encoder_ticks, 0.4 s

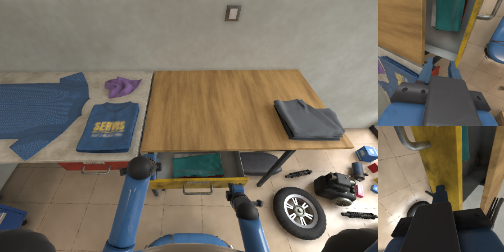R joints -2 -30 110 -2 -37 -88, 391 -211 734, 69 0 -73, 73 0 69, 0. L joints -14 -12 131 -6 -94 -77, 428 150 881, 44 -1 -90, -90 0 -44, 40. Torso joints 657. Base. Head 0 52. Camera 105 0 1577, 62 0 -78, 0 -100 0
2030,1709,3298,2029,1629,1050,0,1884,1915,3537,1979,983,1169,40,657,0,0,2048,2047,2636

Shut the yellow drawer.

2037,1769,3247,2037,1652,1038,0,1883,1917,3535,1979,982,1169,40,657,0,0,2048,2046,2637
